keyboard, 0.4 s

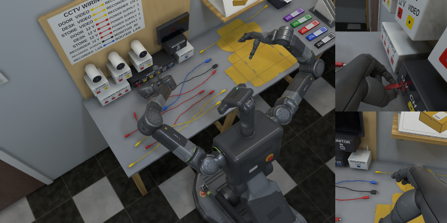R 373 1189 964, -45 88 -15, -33 0 94, 96, tips 15 -12 123, 21 106 124, 4 106 125, -13 107 122, -28 104 102. L -203 1403 873, -40 71 58, 82 0 57, 0, tips 14 -36 124, 16 -58 125, 7 -45 63, -10 -43 56, -22 -42 51. Base. Camera 2246, -3 89 45, 100 3 0

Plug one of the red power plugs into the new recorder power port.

L> a1 r1 w6 i3 q5 l4 thumb 2 -17 -10 index 3 17 -11 ring 0 1 0
